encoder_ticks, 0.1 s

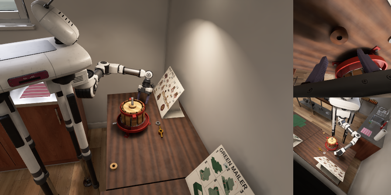R joints -52 87 98 96 71 93 -63, 679 2 876, -40 -14 -91, 32 -95 1, 73. Torso joints 669. Base. Camera -40 -949 1730, 52 64 -57, 79 -62 2
1458,3041,3161,3144,2857,3111,1336,73,669,0,0,2048

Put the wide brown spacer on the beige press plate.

1474,3022,3187,3119,2884,3100,1370,73,669,0,0,2048
